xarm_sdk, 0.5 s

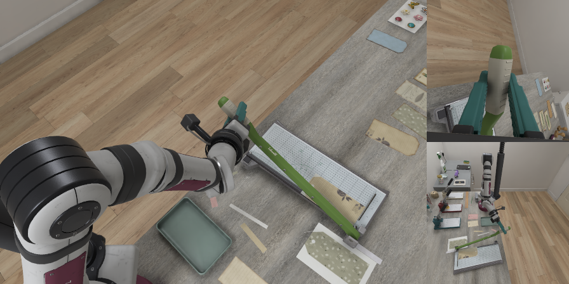R 269 401 206, 19 85 -50, 66 27 70, 25. Camera 246 -2 792, -5 49 -87, 100 -1 -6
arm.set_servo_cartesian([268.5, 400.6, 205.9, 125.1, -30.6, 147.9])
arm.set_gripper_position(267)

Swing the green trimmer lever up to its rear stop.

arm.set_servo_cartesian([314.0, 361.4, 299.1, 120.7, -45.9, 150.1])
arm.set_gripper_position(216)
